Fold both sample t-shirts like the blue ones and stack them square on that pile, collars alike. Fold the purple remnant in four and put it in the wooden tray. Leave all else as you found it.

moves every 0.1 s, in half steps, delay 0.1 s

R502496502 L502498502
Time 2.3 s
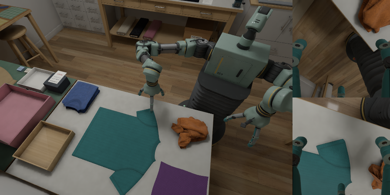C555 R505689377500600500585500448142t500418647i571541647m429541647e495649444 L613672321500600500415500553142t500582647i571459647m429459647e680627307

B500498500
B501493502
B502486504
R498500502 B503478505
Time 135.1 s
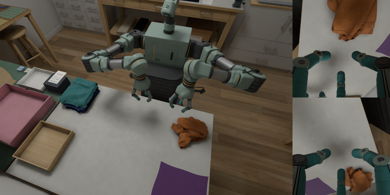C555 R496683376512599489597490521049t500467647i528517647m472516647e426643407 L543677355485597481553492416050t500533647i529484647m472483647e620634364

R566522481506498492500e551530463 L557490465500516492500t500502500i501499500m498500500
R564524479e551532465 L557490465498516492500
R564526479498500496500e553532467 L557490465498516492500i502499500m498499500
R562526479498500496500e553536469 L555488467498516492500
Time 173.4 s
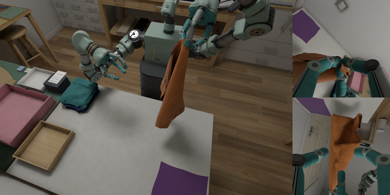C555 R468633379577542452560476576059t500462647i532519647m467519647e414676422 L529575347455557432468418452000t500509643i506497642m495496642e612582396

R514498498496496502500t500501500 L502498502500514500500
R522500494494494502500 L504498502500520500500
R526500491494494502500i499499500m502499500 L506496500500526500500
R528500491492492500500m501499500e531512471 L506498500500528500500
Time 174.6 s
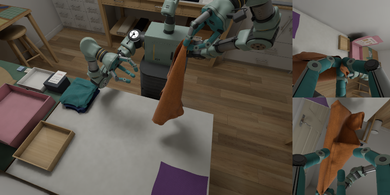C555 R481634373583537458549489587053t500465647i530517647m470517647e425680412 L529575347427557463449418474000t500509643i506497642m496496641e616592387

R534502487490488500500t500502500i498499500m502499500 L502498500500538500500
R534500489490490500500t500504499i496497499m505497499 L500498502500538500500
R532500489490490502500t500501500i500500501m501500500 L500498500500538500500
R532500489490492502500t500499500m499501500 L500496502500536500500
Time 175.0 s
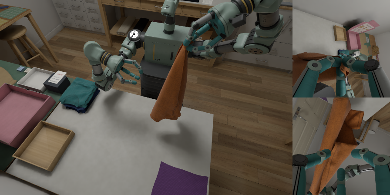C555 R488635371585535462542494590045t500469646i527515646m474515646e433682407 L529575347420557481444418487000t500509643i506497642m496496641e614595383

R530500491490492502500t500499500m498501500 L500496500500534500500
R528500493492492500500 L500496502500530500500
R524500494492492500500i498499499m501500500 L498498502500528500500
R522500494492492500500t500501500i499499499m501500500 L500500502500524500500
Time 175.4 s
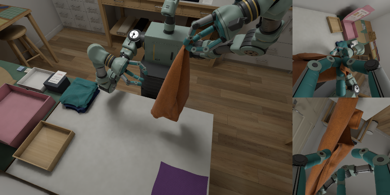C555 R493635369587534465538500593048t500468646i528516647m473516646e438683404 L529575347418557498443418498000t500509643i506497643m496496641e609595380

R518498494 L498500502500522500500
R512498498496496500500 L500498502
hold
hold
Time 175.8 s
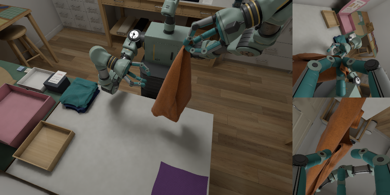C555 R496636367588533467534503594045t500469646i527515646m474516646e442684402 L529575347418557508443418505000t500509643i506497643m496496641e604595379

L500496506498500500500
hold
L500498504
hold
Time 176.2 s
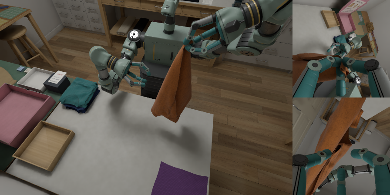C555 R496636368588533467534503594045t500469646i527515646m474516646e442684402 L529575347418557507443418505000t500509643i506497643m496496641e604595380

hold
R498498504
Re506502498
hold
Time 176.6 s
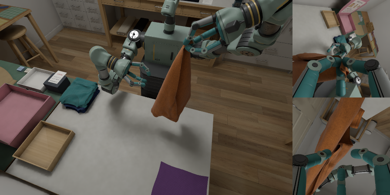C555 R496636368588533467534503594045t500469646i527515646m474516646e442684402 L529575347418557507443418505000t500509643i506497643m496496641e604595379

hold
hold
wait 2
R504506504
R512516506498502500500
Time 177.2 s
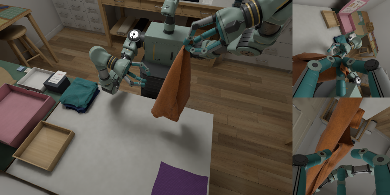C555 R496636368588533467534503594045t500469646i527515646m474516646e443684402 L529575347418557507443418505000t500509643i506497643m496496641e604595379

R518528506
R524532506496502498500
R528532501496502498500
R532532501496502498500
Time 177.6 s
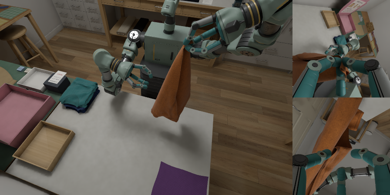C555 R499641368588532465535504593045t500469646i527515646m474516646e445689403 L529575347418557507443418505000t500509643i506497643m496496641e604595379

R534530497496502498500e550538499
R536526493496502498500e556536497
R540522489e558528495
R544518485e556522493
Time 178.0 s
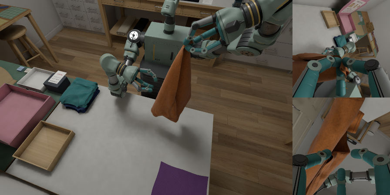C555 R505646367588530463537506593045t500469646i527515646m474516646e453696403 L529575347418557507443418505000t500509643i506497643m496496641e604595379

R544514483e554514493
R544508481e552508491
R538502481e550500489
R534498481e544500489
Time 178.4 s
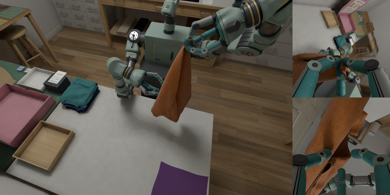C555 R513649363588530463537506593045t500469646i527515646m474516646e463699401 L529575347418557507443418505000t500509643i506497643m496496641e604595379

R530496483e532496491
R526492485e520494494
R514488492e504490494
R504482498e492486494
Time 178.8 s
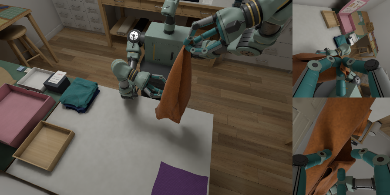C555 R519648360588530463537506593045t500469646i527515646m474516646e469698400 L529575347418557507443418505000t500509643i506497643m496496641e604595380

R498476502
R496470504
R496470502
R498470502
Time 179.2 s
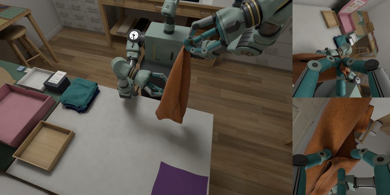C555 R519645360588530463537506593045t500469646i527515646m474516646e467695398 L529575347418557507443418505000t500509643i506497643m496496641e604595380

R498472502
R498476504
R498484504
hold
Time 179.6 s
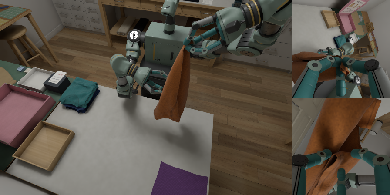C555 R519640360588530463537506593045t500469646i527515646m474516646e465691397 L529575347418557507443418505000t500509643i506497643m496496641e604595380

hold
hold
hold
hold
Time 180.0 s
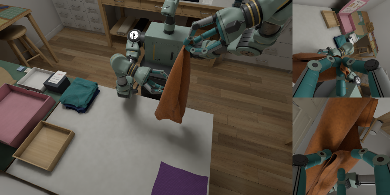C555 R519640360588530463537506593045t500469646i527515646m474516646e465690397 L529575347418557507443418505000t500509643i506497643m496496641e604595379

R498496504
hold
hold
hold
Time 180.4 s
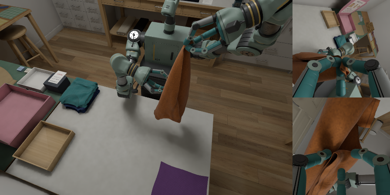C555 R519640360588530463537506593045t500469646i527515646m474516646e465690397 L529575347418557507443418505000t500509643i506497643m496496641e604595379

hold
hold
hold
hold
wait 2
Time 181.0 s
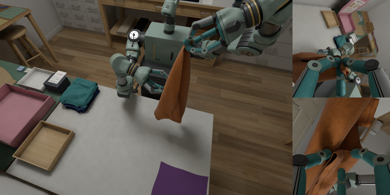C555 R519640360588530463537506593045t500469646i527515646m474516646e465690397 L529575347418557507443418505000t500509643i506497643m496496641e604595379

hold
R500498500
R502498498t500506499i493496498m507495498
R504498496t500503500i498499500m502498500
R506498496t500504501i497499501m503498501
R506498498t500503501i498499501m502499501
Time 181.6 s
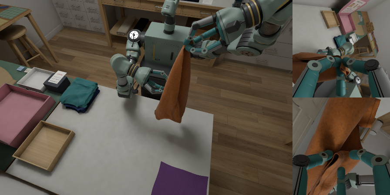C555 R519640359588530463537506593038t500473646i523513646m477513646e465690396 L529575347418557507443418505000t500509643i506497643m496496641e604595380

R504496498t500504500m504498500
R502496498t500505500i496498500m505497500
Rt500505500i496498500
R498498500t500505500i496498500m504498500
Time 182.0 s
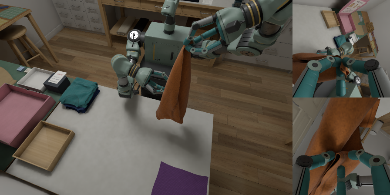C555 R520640358588530463537506593029t500478647i520512646m481511647e467690396 L529575347418557507443418505000t500509643i506497643m496496641e604595380

R496498500t500505500i496498500m505497500
R496498498t500504500i496498500
Rt500505500i496498500m505497500
R498498500i496497500
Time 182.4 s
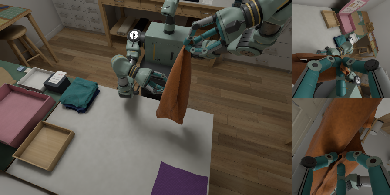C555 R520640357588530463537506593020t500483647i517510646m485509647e467690396 L529575347418557507443418505000t500509643i506497643m496496641e604595380

R498498500t500505500i496497500m505497500
R496498500i496497500
R496498498t500505500i496498500m505497500
Rt500505500i495498500m505497500
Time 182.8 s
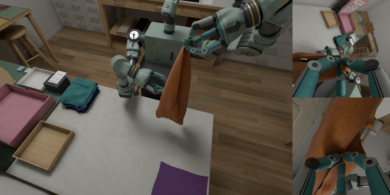C555 R520640356588530463537506593008t500489647i511506647m490506647e467690396 L529575347418557507443418505000t500509643i506497643m496496641e604595380

R498496500t500505500i495497500m505497500
R498496502t500506499i495497500m506496499
Rt500508499i494496499m508495498
Rt500503499i493496499m504498498
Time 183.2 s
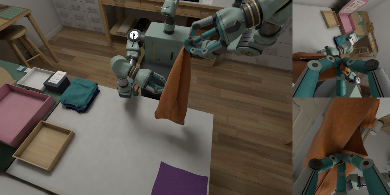C555 R520640356588530463537506593003t500491649i509505648m492505649e467689396 L529575347418557507443418505000t500509643i506497643m496496641e604595380

Rt500503498i492495498
Rt500515492i484491490m518489489
Rt500527484i472483476m531482476
Rt500536474i463478461m540476460
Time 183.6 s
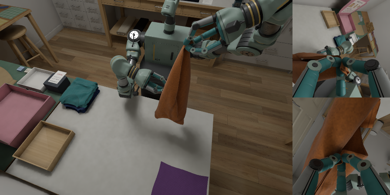C555 R520640356588530463537506593002t500491649i507505649m492505649e467689396 L529575347418557507443418505000t500509643i506497643m496496641e604595379

Rm540476460
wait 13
R500498504t500534475
R500498506t500529480i468480470m535479469
R500498508t500512491i485490487m516489487
R500498508t500502497i497497496m504497496e508502500
R500498508t500491498i508504498m493503498
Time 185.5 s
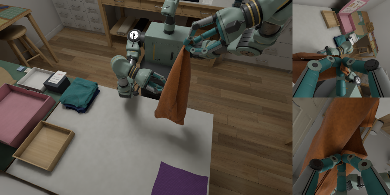C555 R520640356588530463537506593001t500491648i507505648m492505648e467690396 L529575347418557507443418505000t500509643i506497643m496496641e604595379

R500496508t500497499i504501499m498500499
R500496508t500489499i511505499m490505499
R500496508t500496500i505502500m495503500
R500498508t500492500i508505500m492505500
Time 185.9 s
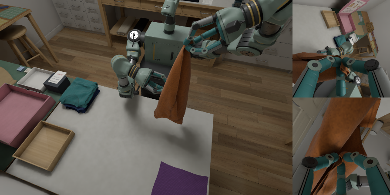C555 R520640357588530463537506593016t500483646i514508646m487508646e468690396 L529575347418557507443418505000t500509643i506497643m496496641e604595379

R500498508t500496501i504503501
R500498508t500493500i506504500m494504500
R500496508t500495500
R502496506498502502500
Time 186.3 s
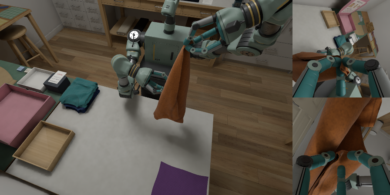C555 R520640358588530463537506593031t500476646i520512646m480512646e467690396 L529575347418557507443418505000t500509643i506497643m496496641e604595379

R504494504496504502500i502501500m498501500
R506494500492506504500
R508494500492506504500
R510494498490506504500
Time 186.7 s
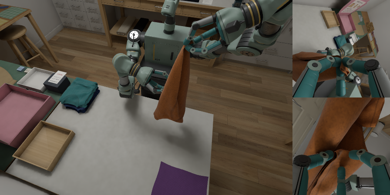C555 R521640358586531460539509592036t500474646i523513646m477513646e468690396 L529575347418557507443418505000t500509643i506497643m496496641e604595379

R510492500492506504500t500499500m499500500
R508494500492506502500
R504494500494506502500
R502496500
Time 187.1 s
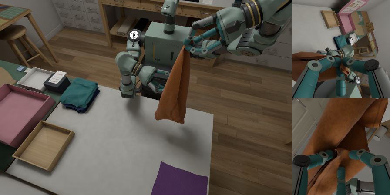C555 R523639357584530456542515590037t500473646i523513646m477513646e470689395 L529575347418557507443418505000t500509643i506497643m496496641e604595379

hold
hold
hold
hold
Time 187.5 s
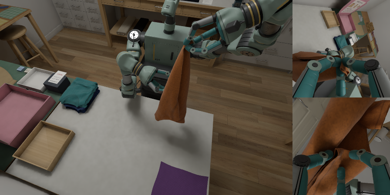C555 R523639357584530454543516589038t500473646i523513646m477513646e471690395 L529575347418557507443418505000t500509643i506497643m496496641e604595379

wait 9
Rt500502500i499499500m502499500
R502498502t500508497i490494496m510494496
Rt500519492i477487488m523487488
R504498500t500527486i467481477m533481477
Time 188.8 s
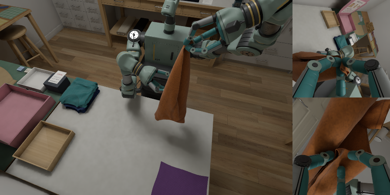C555 R524639357584530454543516589025t500478645i517510644m482510644e471690395 L529575347418557507443418505000t500509643i506497643m496496641e604595379

R502498500t500523488i473484480m527484480
R502498500t500517491i482489486m519488486
hold
R502498502t500518490i480488486m520487485
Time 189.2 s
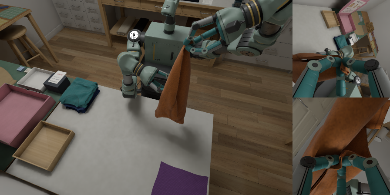C555 R524639356584530454543516589000t500489642i505503638m495504639e472690395 L529575347418557507443418505000t500509643i506497643m496496641e604595379

Rt500518491i482489489m519489488
R500498502t500516493i485491492m516490491
R498498502t500514494i488493493m513492493
Rt500515493i486492492m514491492
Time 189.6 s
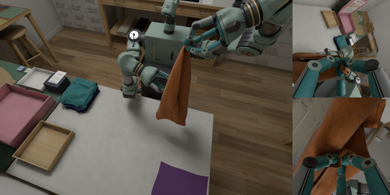C555 R525639356584530454543516589000t500488645i505503641m494503642e473690395 L529575347418557507443418505000t500509643i506497643m496496641e604595379

R498498502t500514493i488492492m513492492
R498498502t500520488i480488485m521487484
Rt500521487i479487483m522487482
R498498502t500525483i474484477m526484476
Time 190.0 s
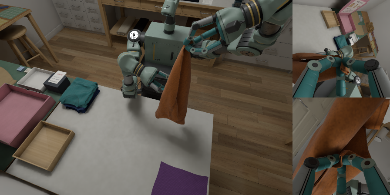C555 R525639356584530454543516589000t500489645i505504643m495504643e473690395 L529575347418557507443418505000t500509643i506497643m496496641e604595379

R498500502t500526482i473484475m527483475
Ri473483475
R498498502
Lm524516478
